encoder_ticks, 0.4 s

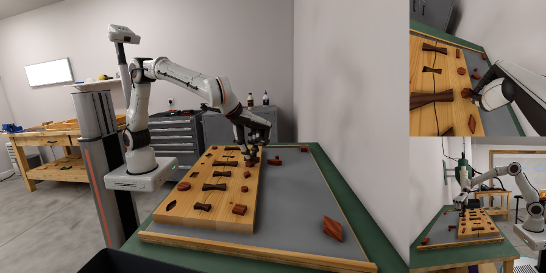R joints 26 23 88 21 78 -117, 652 -128 93, 5 3 -100, 62 78 5, 0, tips 21 53 176, 23 81 178, 9 64 89, -15 61 79, -31 60 72. Torso joints 394. Base. Camera 727 -876 369, -31 92 -25, 95 29 -10
2347,2309,3046,2292,2931,715,0,21,53,176,23,81,178,9,64,89,-15,61,79,-31,60,72,394,0,0,2048

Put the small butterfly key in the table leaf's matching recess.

2304,2243,3138,2233,3042,551,0,22,63,173,24,70,175,9,64,89,-15,62,79,-30,59,72,394,0,0,2048
